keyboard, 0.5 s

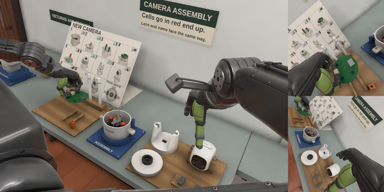R 150 369 433, 0 100 -1, -4 1 100, 96, tips 15 -12 123, 21 106 124, 4 106 125, -13 107 122, -28 104 102. L -246 518 758, 7 100 -4, -61 1 -79, 5, tips 18 -33 106, 18 -59 108, 7 -45 63, -10 -41 57, -22 -41 52. Base. Camera 608, 4 55 83, 100 -7 0

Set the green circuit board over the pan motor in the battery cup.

R> d1 L> d97 r26 s57 i2 q4 j3 x5 ring 0 -1 -1 little 0 -1 -1
